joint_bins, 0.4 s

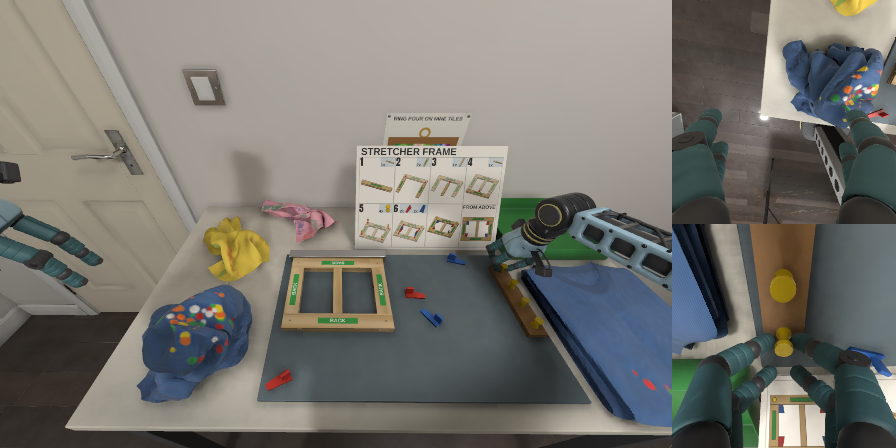R joints 66 80 -76 86 83 -66 -75, 495 -511 844, 24 -4 -97, 15 99 0, 15, tips 18 -16 131, 19 15 131, -19 14 131, -19 -15 131. L joints 118 77 -91 107 -76 113 -58, 399 371 1083, 0 0 -100, 0 -100 0, 112, tips 19 66 131, 19 -66 131, -19 -66 131, -19 66 131. Torso joints 649. Base. Camera 136 -12 1356, 74 -11 -66, -14 -99 0

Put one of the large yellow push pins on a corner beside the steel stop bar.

128 128 128 128 128 128 128 8 128 130 128 128 126 128 128 122 128 128 133 128 128 128 128 128 128 128 128 255 128 128 128 128 128 128 128 128 128 128 128 128 128 128 128 128
